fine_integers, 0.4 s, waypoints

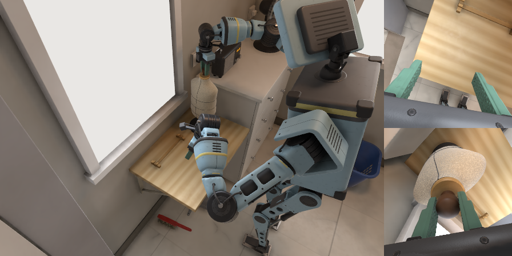R 601 -92 1132, 0 0 -100, -87 50 0, 30. L 431 303 1004, 33 4 -94, 12 -99 0, 78. Base. Camera 62 888 1865, 37 -59 -72, -85 -53 0
60060,-9234,113181,-15740,27188,56,3026,43076,30264,100426,-30664,-1840,-5300,7750,0,0,0

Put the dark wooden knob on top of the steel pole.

60056,-9233,113181,-15737,27185,61,1489,43038,30274,100395,-30666,-1840,-5292,7750,-14,-8,-1
